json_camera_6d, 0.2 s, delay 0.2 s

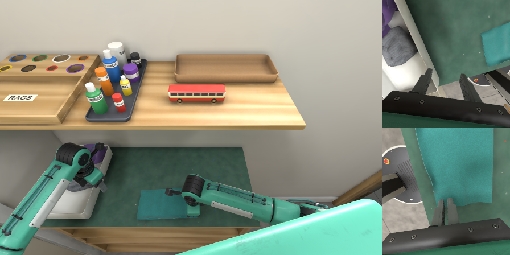R 6 346 782, -1 67 74, -2 -74 67, 7. L -372 228 734, -1 67 74, 87 37 -33, 59. Base. Camera 1690, 0 -66 -75
{"right": {"position": [0.006, 0.346, 0.782], "rotation": [-1.000, 0.011, -0.022, -0.023, -0.740, 0.672], "gripper": 0.007}, "left": {"position": [-0.372, 0.228, 0.734], "rotation": [0.498, -0.641, 0.584, 0.867, 0.374, -0.329], "gripper": 0.059}, "base": [0.000, 0.000, 0.000]}

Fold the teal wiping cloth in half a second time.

{"right": {"position": [-0.059, 0.321, 0.767], "rotation": [-0.908, -0.320, 0.272, 0.420, -0.671, 0.611], "gripper": 0.024}, "left": {"position": [-0.373, 0.229, 0.734], "rotation": [0.498, -0.641, 0.584, 0.867, 0.374, -0.330], "gripper": 0.059}, "base": [0.000, 0.000, 0.000]}
